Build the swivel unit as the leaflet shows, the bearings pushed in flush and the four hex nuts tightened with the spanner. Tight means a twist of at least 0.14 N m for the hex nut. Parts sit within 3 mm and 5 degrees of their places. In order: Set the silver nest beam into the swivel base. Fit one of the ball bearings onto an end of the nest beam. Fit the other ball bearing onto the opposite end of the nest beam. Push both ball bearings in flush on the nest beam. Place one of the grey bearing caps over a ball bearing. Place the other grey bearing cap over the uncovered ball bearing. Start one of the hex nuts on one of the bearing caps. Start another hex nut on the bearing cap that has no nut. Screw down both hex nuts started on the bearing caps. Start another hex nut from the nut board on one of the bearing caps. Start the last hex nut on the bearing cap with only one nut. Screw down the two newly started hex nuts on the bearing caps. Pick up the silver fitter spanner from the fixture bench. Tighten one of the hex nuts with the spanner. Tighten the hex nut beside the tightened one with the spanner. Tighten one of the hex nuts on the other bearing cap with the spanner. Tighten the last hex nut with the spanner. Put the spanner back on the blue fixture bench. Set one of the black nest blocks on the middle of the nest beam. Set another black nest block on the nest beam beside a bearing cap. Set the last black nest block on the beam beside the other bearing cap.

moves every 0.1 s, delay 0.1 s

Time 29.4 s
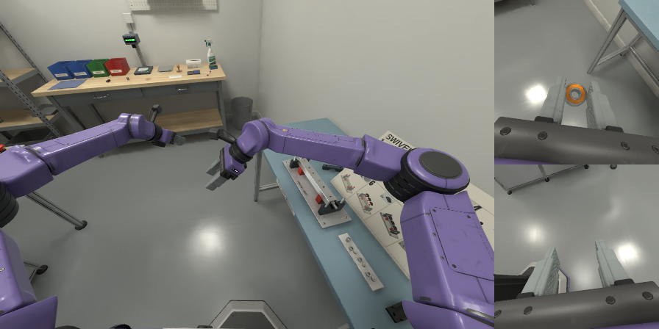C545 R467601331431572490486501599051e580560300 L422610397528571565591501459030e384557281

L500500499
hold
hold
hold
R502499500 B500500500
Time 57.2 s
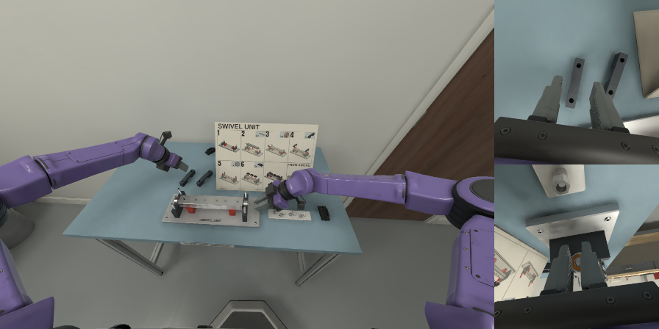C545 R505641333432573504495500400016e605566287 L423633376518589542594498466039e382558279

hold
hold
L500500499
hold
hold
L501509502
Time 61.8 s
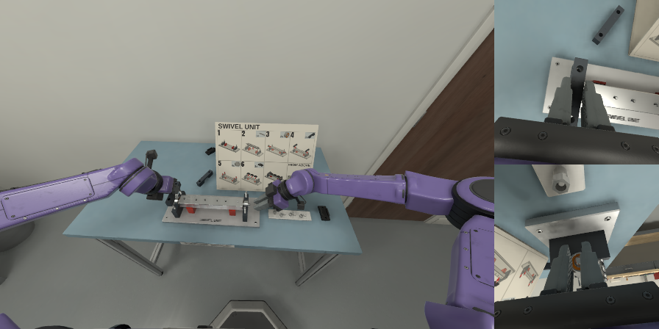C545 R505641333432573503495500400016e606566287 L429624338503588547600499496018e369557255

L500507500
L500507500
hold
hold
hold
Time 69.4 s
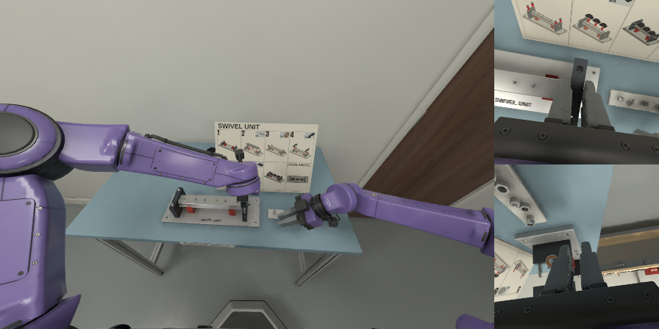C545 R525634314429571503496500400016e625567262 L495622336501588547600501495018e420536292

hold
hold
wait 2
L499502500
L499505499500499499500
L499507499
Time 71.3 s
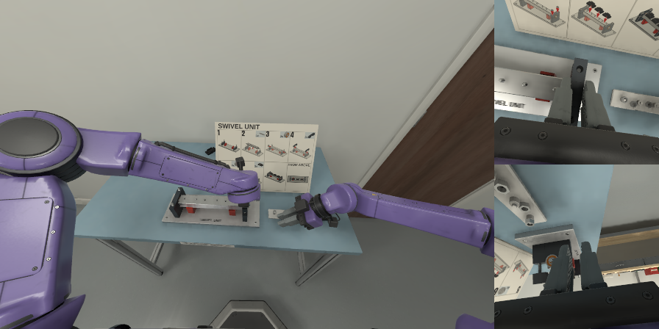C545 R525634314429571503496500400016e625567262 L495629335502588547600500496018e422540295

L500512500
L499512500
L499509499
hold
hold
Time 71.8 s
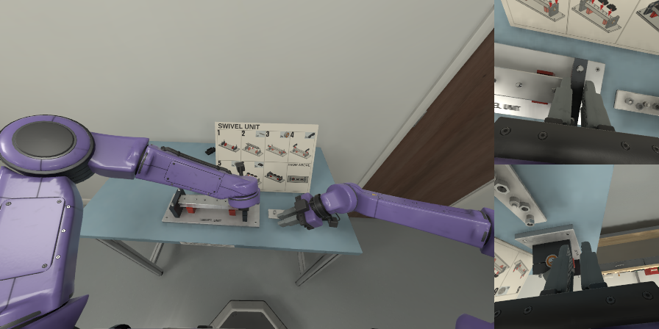C545 R525634314429571503496500400016e625567262 L495633335502588547600500496018e423542297

hold
R509499506508492496500 L500501500500500500510
R519498512516483492500 L500499500500500500508
R531496521526471487500 L500489500
R538495526532462484500 L502478500499499500500
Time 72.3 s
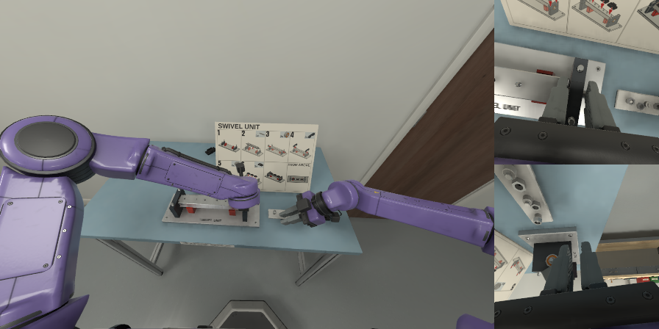C545 R528634316432574503507511401016e625567262 L495634335502588547600500495026e423542297

R543494529534456482500 L513471498496495500500
R544493530533453481500 L528473497491490499500
R545493530531451481500 L549489494482480497500
R546493531529449481500 L565509491474472495503
R546494531526448480500 L567531490469467493500
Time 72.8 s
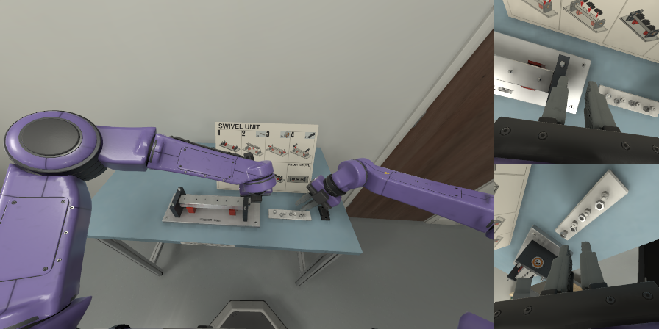C545 R546632328451587503568541439016e624564263 L505625335498593536599498510027e429540297

R546493531524447480500 L558545491469468492500
R545493530521446480500 L537548494476476494500
R543492529518446480500 L519543496486486495500
R538493526514452482500 L506528498
R532493521510460485500
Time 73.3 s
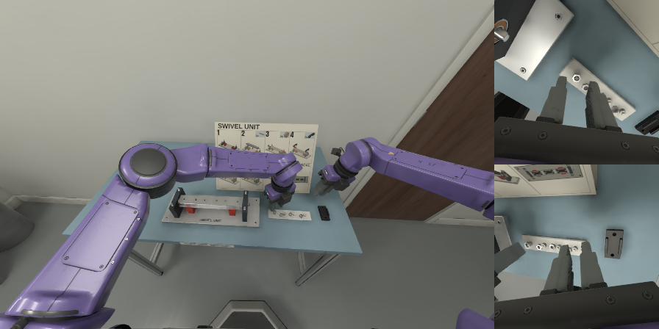C545 R565629341474596504595525518016e621558267 L524642331499600500589501545029e449560303

R521496513506474490500
L500501500500500500500
R503499502
hold
hold
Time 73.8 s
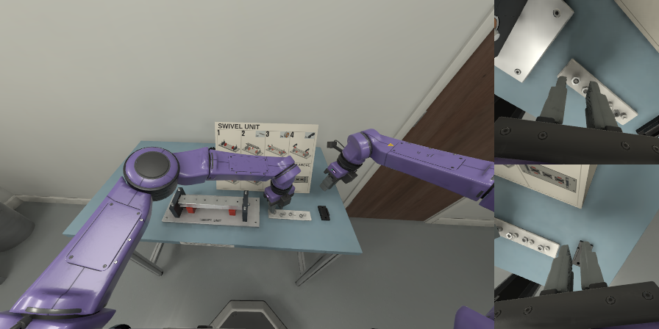C545 R571628345483598505587513547016e618555270 L524644331500600500589500545029e449563304

L499502500500507500500
L500504500500515500500
L500506500500522500500
L500507500500524500500
L500507500500524500500
L499507499501523500500
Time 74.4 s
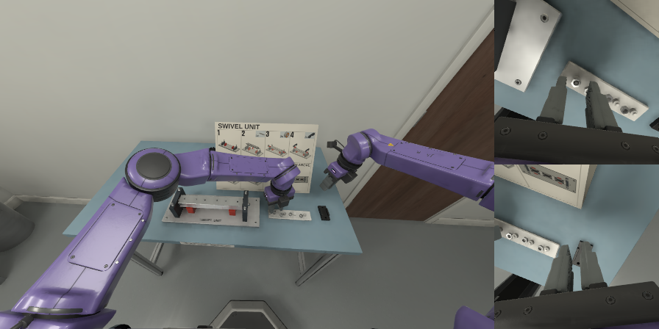C545 R571628345483598505588513547016e618555270 L524646331500600500596500527029e450564304

L500510499501518500500
L500513499500512500500
L500511500
hold
hold
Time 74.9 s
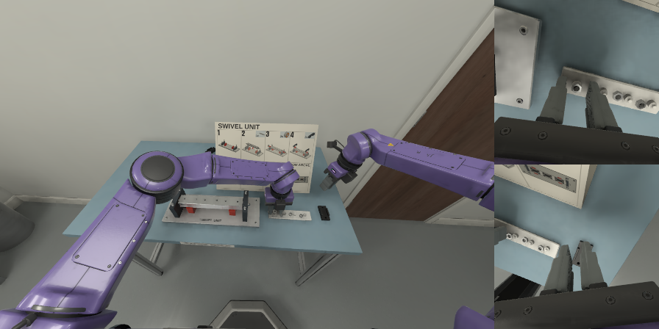C545 R571628345483598505588513547016e618555270 L524650331500600500600500503029e450566304

hold
L500500499500500500471
hold
L500500500
hold
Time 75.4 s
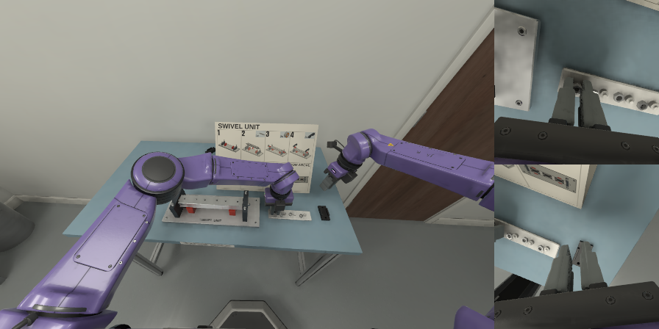C545 R571628345483598505588513547016e618555270 L524650331500600500600500503012e450566304

hold
hold
L500493500
L499485499
L496475494500498499500
R498500499500499500503 L492468487500496499500e484474498
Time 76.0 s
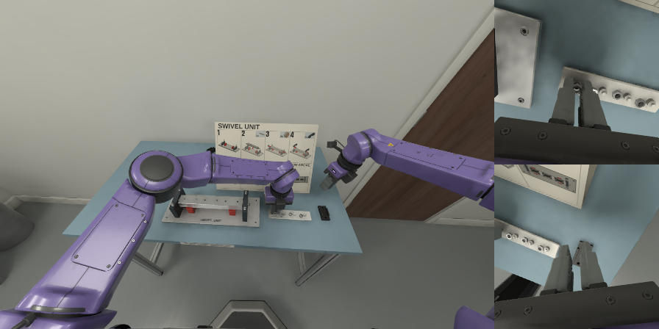C545 R571628345483598505588513547016e618555270 L524649331500600500600500503012e450565304

R490502496501492498500 L483460477500492499500
R480505491502482496504 L474454468499488499500
R466508484503469494500 L463451462498482498500
R455511479503458492505 L454451460498478498500
R446515475503450491500 L445454463497474498500
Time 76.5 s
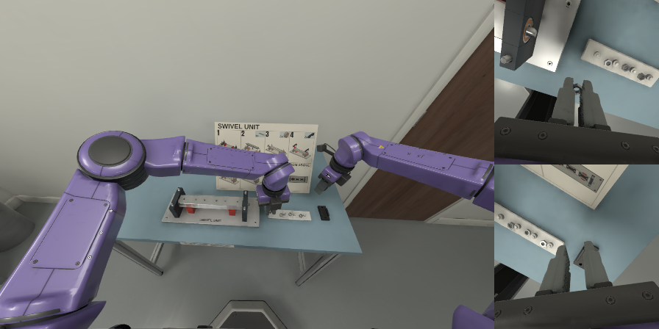C545 R564630342487599504575508565028e616554271 L515631320503600500598497518012e437553302

R442519473502446490500 L438459468497470499500
R446526474501450491500 L431466476496466500500
R454531478500457493500 L426474485496463501500
R469533485500471495500 L423483496496460501500
R482530492500483498500 L422491506497458502500
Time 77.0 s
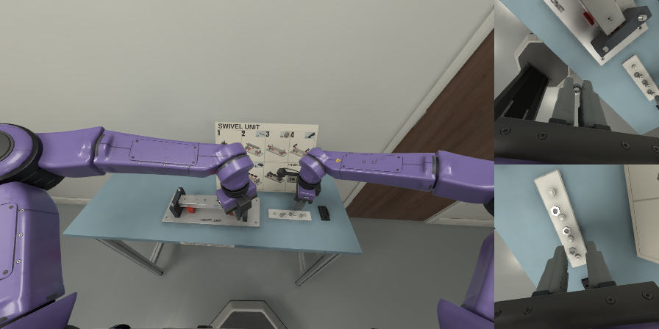C545 R543639332499600500516500599028e605550283 L489615309506600498580497560012e409543293

R493521497 L422499515497456503500
L423505523497456504500
L425510529498456505500
R500500500500500500500 L427514535498456505500
R500500500 L432516537499457506500
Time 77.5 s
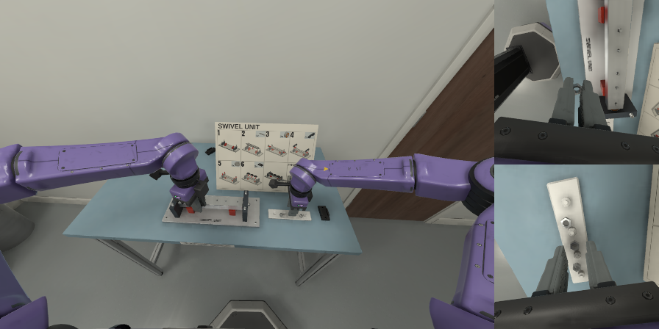C545 R540646331500600500506500600028e601553287 L457616317504600498530501595012e385547277

L438516537500460506500
L450513531501466506500
L462510524501474505500
L477506514501484503500
hold
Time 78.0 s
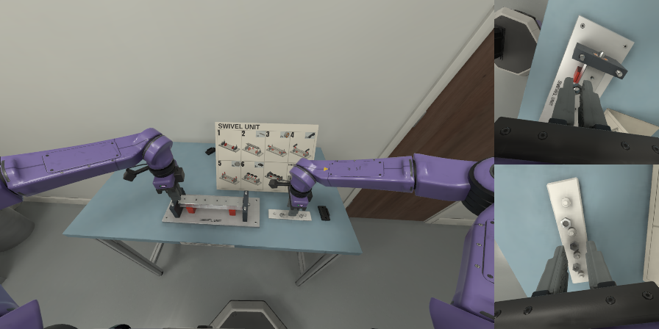C545 R540646330500600500506500600028e601553287 L435621330498600498481502598012e379552271

L497501502500497501500
L499500501
hold
hold
R499506499500507500500 L500500500
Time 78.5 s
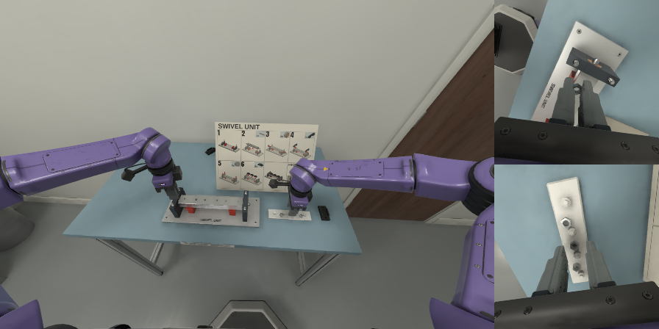C545 R540646330500600500506500600028e601553287 L433622331497600498476502597012e378552271

R498513498500514500500
R497518498500515500500
R498518499500510500500
R499513499
R500507499500502500500
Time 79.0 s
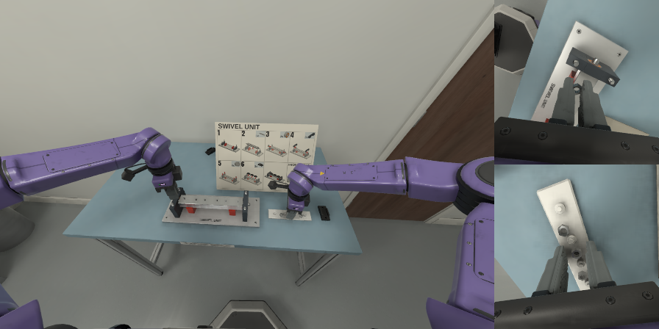C545 R539652330500600500520500598028e600555289 L433622331497600498476502597012e379552271

hold
hold
hold
R500500500500500500472
hold
hold
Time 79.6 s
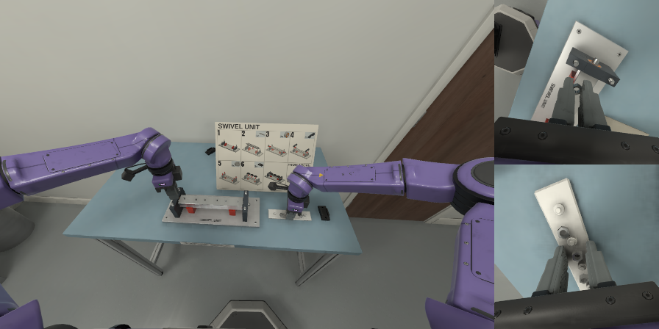C545 R539653330500600500521500598026e600556289 L433622331497600498476502597012e379552271

hold
hold
hold
R500493500 L492504496502489499500
R499485500500499500500 L485509493503480498500
R496475499500494500500 L483517492503478497500
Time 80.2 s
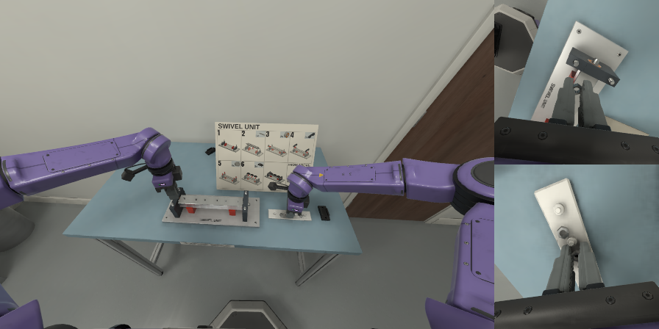C545 R539653330500600500521500598012e600556289 L433622331497600498474501597012e378552271

R490469498500486500500 L488522493501485498500
R479465497500471500500 L494518496500493499500
R470464497500457500500
R462466496499447500500 L500503500
R458468495500442500500
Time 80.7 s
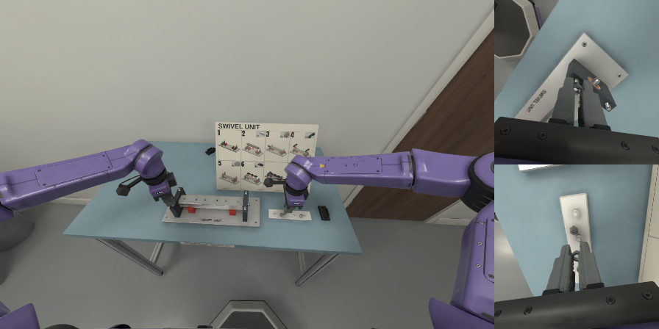C545 R534640329500600500494500600012e598550288 L428629328500600500455500589012e374557267

R456472494500440500500
R456474494500440500500
R457477494500440500500
R458479494500440500500
R457482494500439500500
